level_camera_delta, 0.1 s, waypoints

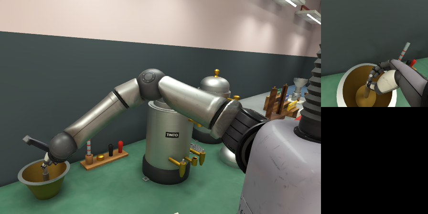R -357 412 599, -60 80 1, 1 -1 100, 14, tips 14 30 102, 19 56 105, 5 57 104, -9 34 54. Base. Camera 525, 2 29 96, 100 -7 0

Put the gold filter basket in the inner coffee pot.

R500525500499500500521t498486503i501507501m500506502r500500501 B500500500
